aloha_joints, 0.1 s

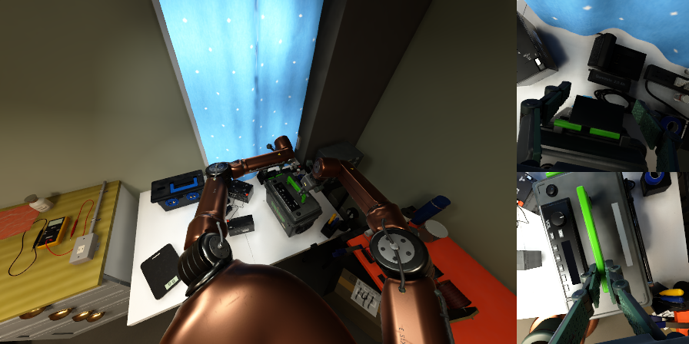R joints 108 -3 -107 35 -46 62 -25, 576 304 279, 6 26 -96, 97 -25 0, 10. L joints 46 64 -40 83 59 -93 -83, 631 569 202, 7 25 -96, 97 -25 0, 102. Torso joints 450. Camera 61 61 1010, 44 51 -74, 75 -66 0
[0.796, 1.113, -0.692, 1.446, 1.033, -1.621, -1.450, 0.74, 1.885, -0.056, -1.867, 0.615, -0.803, 1.082, -0.439, 0.08, 0.450]

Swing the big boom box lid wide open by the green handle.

[0.809, 1.119, -0.690, 1.414, 1.041, -1.619, -1.481, 0.74, 1.885, -0.059, -1.869, 0.610, -0.803, 1.084, -0.437, 0.00, 0.450]
